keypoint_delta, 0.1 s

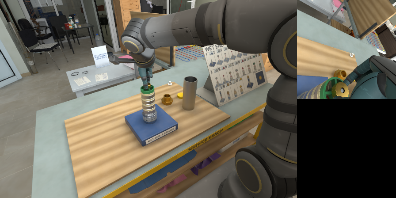R -25 274 506, 0 100 -2, 21 2 98, 11, tips 12 24 104, 12 56 105, 6 38 53. Base. Camera 1273, -4 56 83, 100 7 0

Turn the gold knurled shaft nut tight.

R500498498490501523508500488t502516494i503482494m500500500 B500500500
